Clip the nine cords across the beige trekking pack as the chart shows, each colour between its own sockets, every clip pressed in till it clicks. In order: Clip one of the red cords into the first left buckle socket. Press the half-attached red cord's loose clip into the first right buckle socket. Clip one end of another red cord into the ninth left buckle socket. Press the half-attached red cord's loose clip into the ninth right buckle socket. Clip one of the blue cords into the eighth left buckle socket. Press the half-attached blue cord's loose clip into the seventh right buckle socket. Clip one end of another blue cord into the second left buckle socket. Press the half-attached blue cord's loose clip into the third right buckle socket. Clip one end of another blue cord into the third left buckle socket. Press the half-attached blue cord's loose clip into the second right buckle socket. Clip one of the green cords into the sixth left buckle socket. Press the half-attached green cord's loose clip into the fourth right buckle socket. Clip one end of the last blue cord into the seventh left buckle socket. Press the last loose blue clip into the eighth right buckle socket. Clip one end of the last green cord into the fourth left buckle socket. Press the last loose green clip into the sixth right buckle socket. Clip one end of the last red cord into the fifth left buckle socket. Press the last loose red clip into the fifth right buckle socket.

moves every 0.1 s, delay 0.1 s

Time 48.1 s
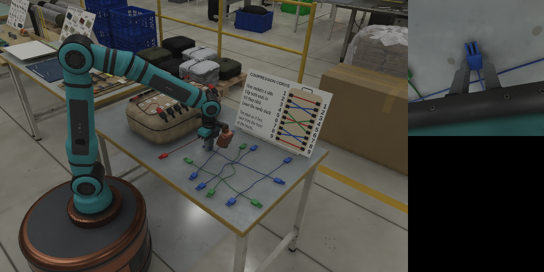C534 R506717546500600500562500578022

R509470492
R518458484
R527451476
R537449469
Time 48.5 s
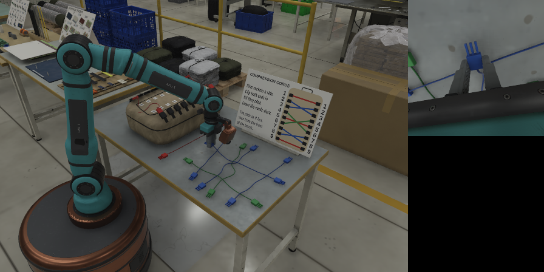C534 R511707543500600500562500578022

R544448464500500499500
R552445457
R558442452499500498500
R564439447499500498500
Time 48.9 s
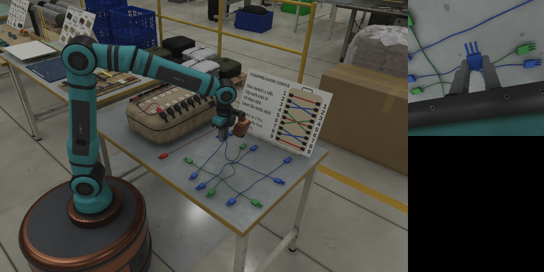C534 R526691531501600500562499578022

R563441447499500497500
R547455460
R527473476
hold
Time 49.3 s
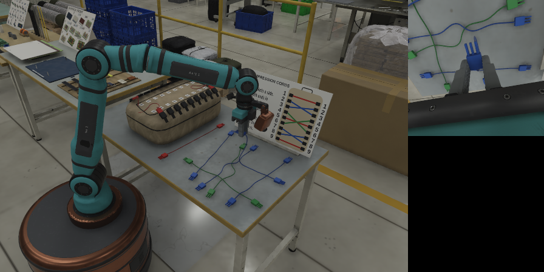C534 R542676517503600500562498578022

hold
hold
hold
hold
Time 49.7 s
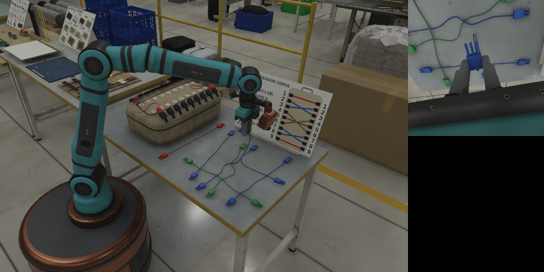C534 R543675516503600500562498578022

hold
hold
hold
hold
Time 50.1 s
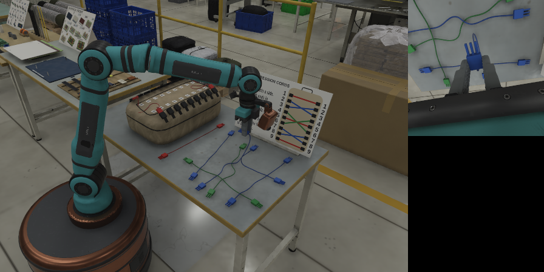C534 R543675516503600500562498578022

hold
hold
hold
R520478485500500498500
R540458469500501497500
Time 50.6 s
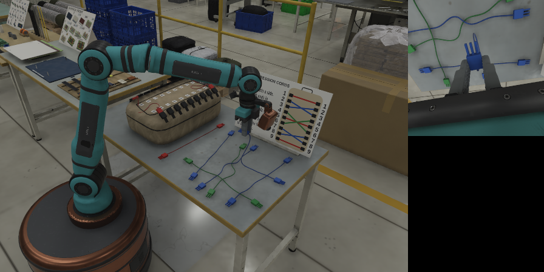C534 R543675516503600500562498578022

R554442457500500496500
R556438455499500495500
R552433458498499493500
R547429463498499492500
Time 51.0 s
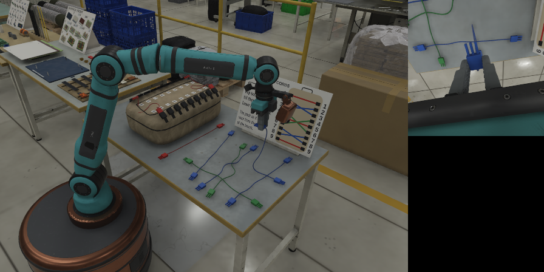C534 R559659504507600500562496578022

R539425469497499489500
R531424477497499487500
R519423487497498485500
R509423496497498484500
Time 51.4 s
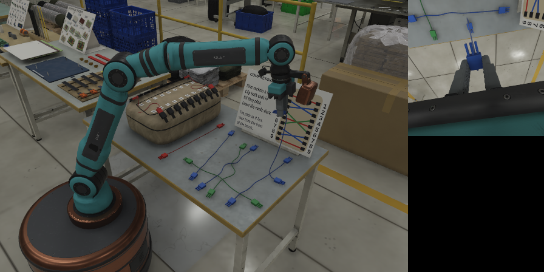C534 R572637495518598497560491579022

R501424503497498485500
R496424508497497486500
R493424512498497489500
R489424515498497492500
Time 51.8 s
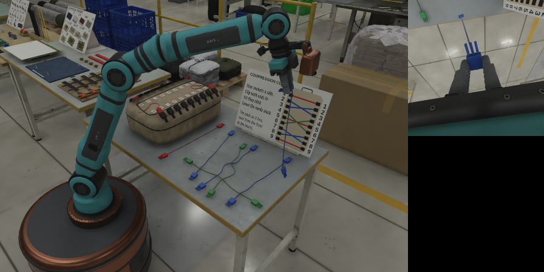C534 R573614496533594495556485581022

R485426520499497495500
R481429526499496497500
R475434534500495499500
R470440541500494500500
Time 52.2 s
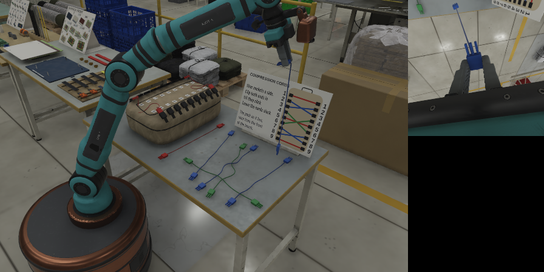C534 R568589503539592495552482584022

R465449548500493500500
R460457554500491500500
R455467558500491500500
R452477562500490500500
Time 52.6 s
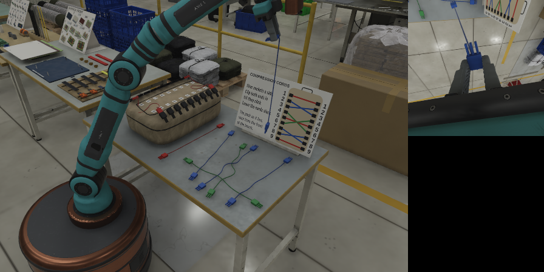C534 R559576516539592498546483587022

R448486566501490500500
R443493571501489500500
R438496575501488502500
R434497578501488504500
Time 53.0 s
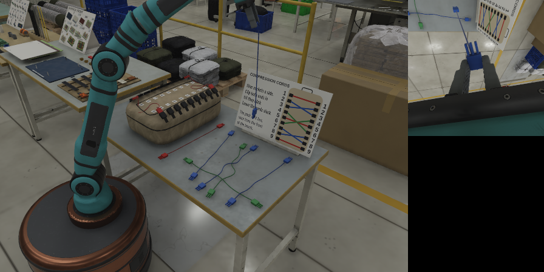C534 R543572536539592502536483592022

R431498578501488507500
R430498577500489510500
R430498573500489511500
R431498569499490511500
